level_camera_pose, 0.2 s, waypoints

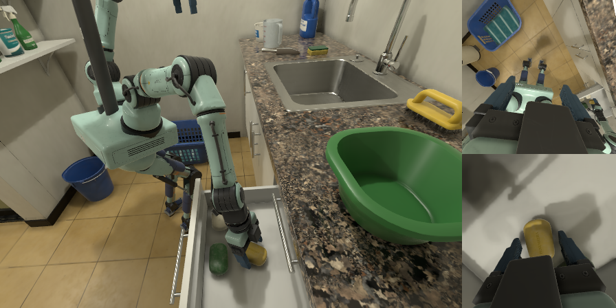R 19 616 296, 23 96 -12, -47 0 -88, 77. L -198 89 1081, 0 100 0, 73 0 -68, 94. Camera 1264, -4 64 77, 100 7 0
R505654324523596488453500412077 L450522520500600500573500432094

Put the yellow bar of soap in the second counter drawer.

R502642325523597488453501412083
